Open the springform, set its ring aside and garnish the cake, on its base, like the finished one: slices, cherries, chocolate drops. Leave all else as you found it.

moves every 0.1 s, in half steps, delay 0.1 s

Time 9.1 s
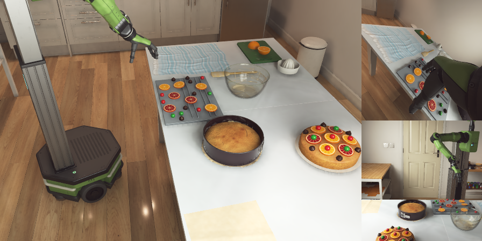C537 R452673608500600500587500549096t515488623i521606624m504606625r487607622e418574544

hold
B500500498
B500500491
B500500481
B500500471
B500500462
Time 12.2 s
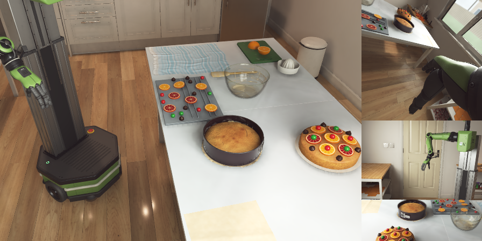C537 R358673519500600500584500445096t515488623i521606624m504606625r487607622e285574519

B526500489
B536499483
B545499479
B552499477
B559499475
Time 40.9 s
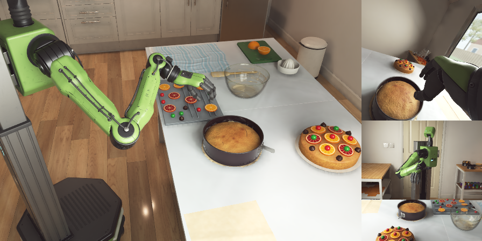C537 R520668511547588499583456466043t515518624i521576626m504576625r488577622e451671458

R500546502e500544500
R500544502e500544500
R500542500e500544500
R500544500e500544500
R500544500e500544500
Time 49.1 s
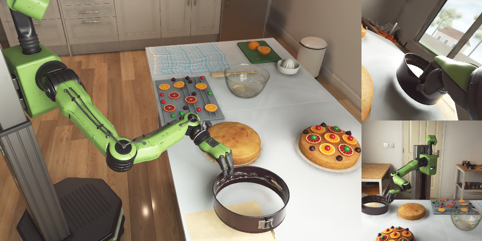C537 R540710454534586461557448436000t515536624i521551626m505549623r487548621e449678444

hold
hold
R496498499t502531485r502494497
hold
hold
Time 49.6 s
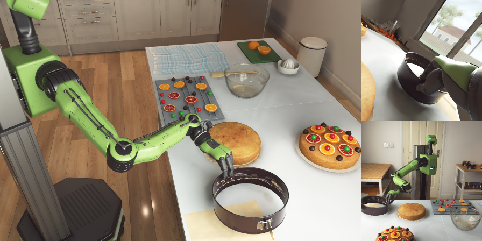C537 R540710455533586462557450435000t515537624i521551626m505549623r488548621e450678444

R501498498500504500500t502530486r501495497
R501500498504506501500
R501500498504510501500
R499500496504512499500
R499498496506512500500
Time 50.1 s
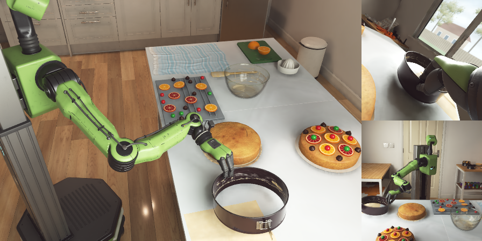C537 R540710455530588463554453431000t515537624i521551626m505549623r488548621e451681447

R499498496506512502500
R499500496506512502500
R499500496504512499500
R498500495504512499500
R498500495504512499500
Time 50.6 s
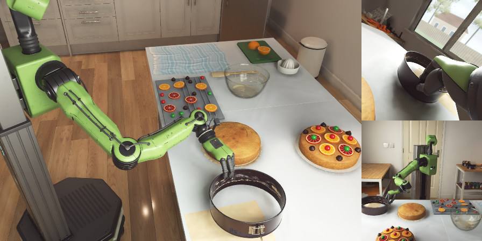C537 R540710454525591466547458422000t515537624i521551626m505550623r488549621e453683451

R499500496504510499500
R499500497504510499500
hold
Ri499482492m500496497r501495498
hold
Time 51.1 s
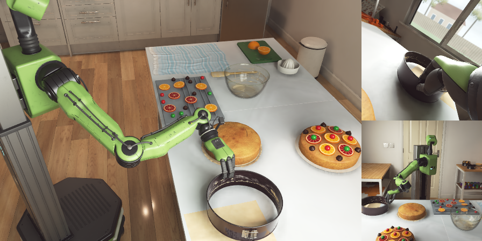C537 R540710454522592469541462417000t515537624i521551626m505550623r488549621e454684453

hold
Rt501516495i501491497m500498499r500498499
Rt501500500i501499500m500499500r499500500
R499498497t500498500i501501500m500501500r500502500
R499498497t500498500i500505501m500503500r500503500
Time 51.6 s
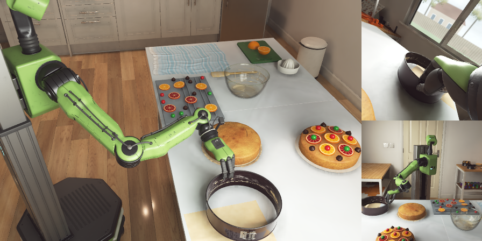C537 R540710454523592469541462417001t515535625i519553626m505550623r488550622e454683453

R499496497t500497499i500505500m500504500r500504500
R498492499t500494499i500511499m500509501r501507500
R498482499t500485499i501520497m500516501r500518501
R498470499498502499500t500483500i501522497m500520502r500521500
R500456500501506498500t500490500i501515499
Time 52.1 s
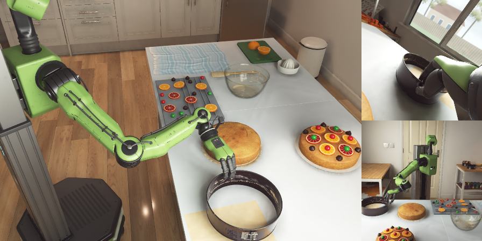C537 R540708453523592468541461417027t515524624i520567625m505564624r488563622e455682453

R500450500501508496500i501505501m499509501r499509499
R500454500503508497500
R500464500503506499500
R500478500502504501500t500500501
hold
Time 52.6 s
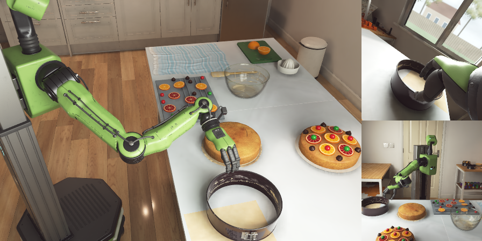C537 R540697453523592468535462415044t515517624i521576625m504576625r487576621e457679454

hold
hold
Ri500502500m500499500
Rt500493501i499509502m500490495r500495498
Rt500483501i497517501m501475479r501478488
Rt500477500i495523499m502470460r502467468
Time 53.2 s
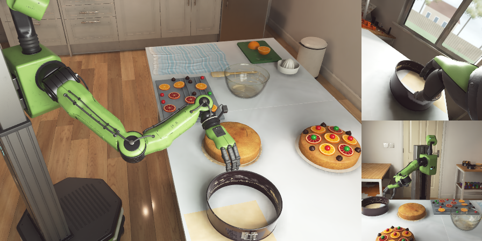C537 R540697453522592468535462414048t515513625i521582627m504569622r487573620e457679454

Rt500478497i495520496m502481462r503472453
Ri497512497m501493473r502486463
hold
Rm500499494r500499493
Rr500501495
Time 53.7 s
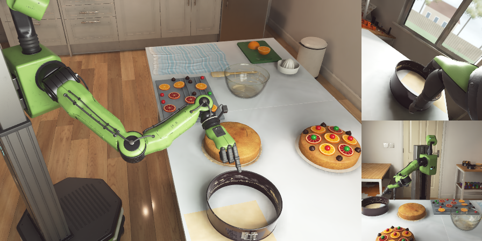C537 R540697453522592468535462414071t515489623i515605624m506544577r490539570e457679454

hold
R499500504t500509501i500496501
R493500519501496504500t500510502i500489502
R486502539501492509500t500509501i500492501
R476504566505484515500t500510502i500491502m500500499r500500499
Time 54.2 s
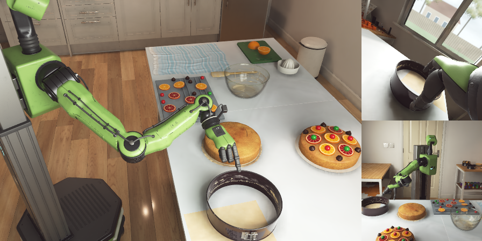C537 R539697456521593469537463415059t515496624i515598625m506543575r490541566e457680455

R470506587508480520500t500502500i500498500r500499500
R467506590504474518500t500506501i500492501r500500499
R470504583499468515500t500513500i500486500m500500497r500500497
R473506575498464512500t500497499i500503499m500500501r500500501
R473506575497464509500m500500501r500500501
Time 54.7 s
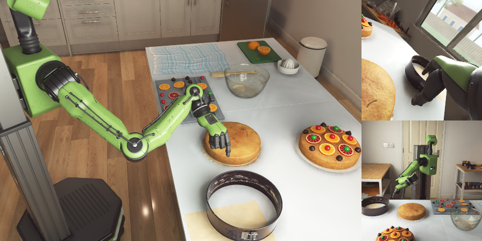C537 R531698476514596475560472425040t515509626i515584627m506543572r490540564e457687462

R472506577499464508500r500500502
R471506579500464506500i500503500
R470504583502464507500
R469506586503464510500
R470506589505464510500
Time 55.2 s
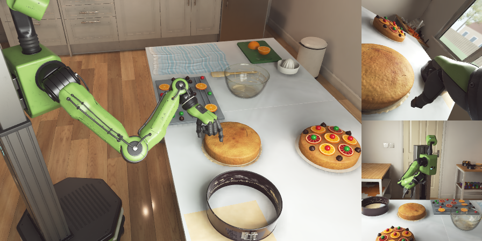C537 R524700497515597479583476449055t515499624i515595626m506543574r490540566e456695469

R469506591505464508500
R466506592505464508500
R466506594507464509500
R465508596507464511500
R466506598507464511500
